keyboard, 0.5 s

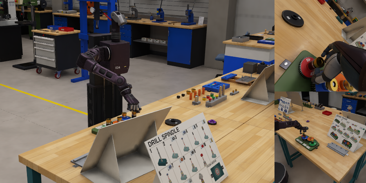R -7 732 1988, 0 100 0, 76 0 -65, 23, tips 13 15 91, 13 63 91, 5 37 62, -8 34 55, -18 33 50. Base. Camera 1671, 0 29 96, 100 -2 0

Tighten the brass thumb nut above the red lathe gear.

> x9 thumb 1 6 0 index 1 -9 0
